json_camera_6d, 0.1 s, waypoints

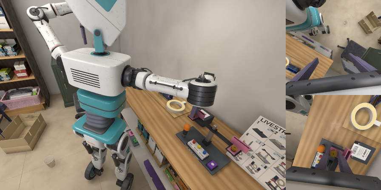R 331 124 828, -6 83 56, 72 -35 60, 36. L -390 -398 990, -6 83 56, -93 -25 27, 128. Base. Camera 720, 6 -83 -56
{"right": {"position": [0.331, 0.124, 0.828], "rotation": [-0.688, -0.440, 0.577, 0.723, -0.350, 0.596], "gripper": 0.036}, "left": {"position": [-0.390, -0.398, 0.990], "rotation": [-0.368, 0.502, -0.783, -0.928, -0.254, 0.274], "gripper": 0.128}, "base": [0.000, 0.000, 0.000]}

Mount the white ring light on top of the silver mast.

{"right": {"position": [0.331, 0.125, 0.829], "rotation": [-0.678, -0.445, 0.586, 0.733, -0.343, 0.587], "gripper": 0.023}, "left": {"position": [-0.390, -0.398, 0.990], "rotation": [-0.368, 0.502, -0.783, -0.928, -0.254, 0.274], "gripper": 0.128}, "base": [0.000, 0.000, 0.000]}
